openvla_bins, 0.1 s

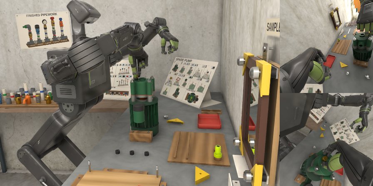R -17 -82 1135, 5 97 25, 20 -26 95, 23, tips 15 28 125, 24 66 125, 6 66 125, -10 40 66, -22 39 59. L 151 -206 1361, -4 100 1, -56 -3 83, 8, tips 18 -30 106, 18 -64 108, 6 -44 74, -10 -40 66, -22 -39 60. Base. Camera 487, -5 -97 -25

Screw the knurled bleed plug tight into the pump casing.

128 128 128 126 86 118 62 128 128 128 128 128 128 128 128 128 128 128 128 128 128 128 128 128 128 128 128 128 23 128 128 128 128 128 128 128 128 128 128 128 128 128 128 128 128 128 128
